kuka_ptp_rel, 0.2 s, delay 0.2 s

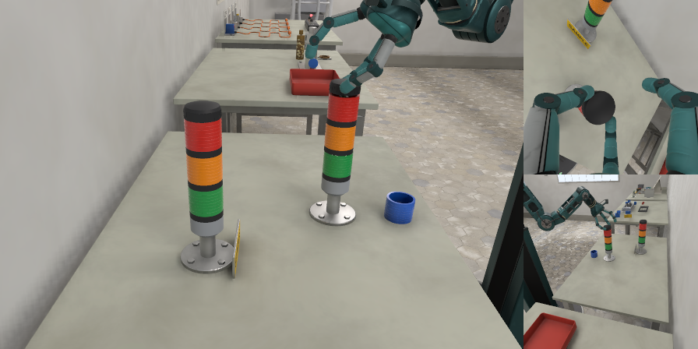R joints -48 15 110 15 -87 102, 427 344 268, 60 7 -79, 40 -89 23, 71, tips 0 -36 153, 51 29 153, -32 18 153. Torso joints 812. Base. Camera 419 1092 424, 16 -89 -42, -98 -19 2

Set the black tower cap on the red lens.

PTP_REL {A1 0.00, A2 0.05, A3 0.00, A4 -0.01, A5 -0.05, A6 0.00}
GRIP(97.3)
SET_thumb({thumb_x 0.0, thumb_y -41.1, thumb_z 2.6})
SET_index({index_x 3.6, index_y 2.0, index_z 0.0})
SET_middle({middle_x -26.2, middle_y 15.1, middle_z 3.1})
